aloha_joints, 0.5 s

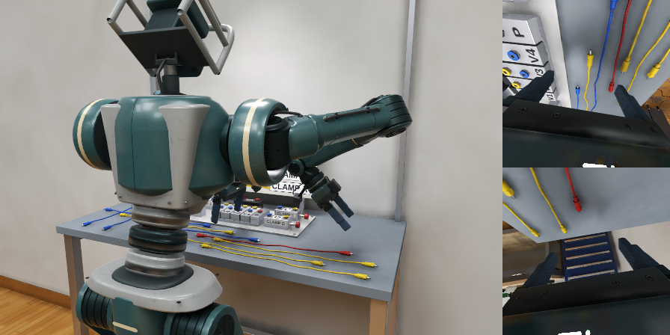R joints 104 44 -127 120 69 -101 -20, 389 -327 110, 8 -67 -74, 99 12 0, 110. L joints 104 11 -122 106 89 -75 -7, 398 72 73, 12 27 -95, -98 17 -7, 110. Torso joints 408. Base. Camera -675 -526 462, 89 42 -19, 42 -91 -1
[1.811, 0.197, -2.125, 1.856, 1.551, -1.305, -0.122, 1.00, 1.820, 0.768, -2.225, 2.095, 1.213, -1.765, -0.353, 1.00, 0.408, 0.000, 0.000, 0.000]

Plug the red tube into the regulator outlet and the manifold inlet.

[1.835, 0.093, -2.161, 1.837, 1.796, -1.606, 0.104, 1.00, 1.820, 0.768, -2.224, 2.095, 1.213, -1.765, -0.352, 1.00, 0.408, 0.000, 0.000, 0.000]
